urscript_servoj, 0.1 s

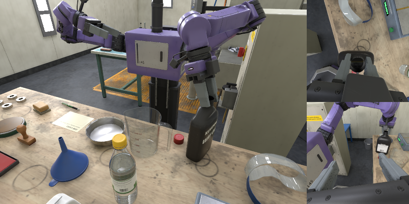R joints 110 66 99 115 142 71 -77, 377 -73 349, -16 93 -34, 97 21 11, 94. L joints 153 45 34 97 -42 -105 129, 531 373 216, 17 38 -91, 91 -42 0, 34. Torso joints 721. Camera 1011 403 479, -79 -35 -51, -40 91 0
servoj([1.9279, 1.1488, 1.7241, 2.0096, 2.4706, 1.2452, -1.3477]) # right
rq_move(0) # right
servoj([2.6684, 0.7771, 0.6000, 1.6901, -0.7406, -1.8284, 2.2546]) # left
rq_move(163) # left
set_torso([0.721])

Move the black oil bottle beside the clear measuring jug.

servoj([1.9285, 1.1502, 1.7246, 2.0119, 2.4709, 1.2444, -1.3467]) # right
servoj([2.6919, 0.7929, 0.6146, 1.6946, -0.7216, -1.8701, 2.2574]) # left
rq_move(255) # left
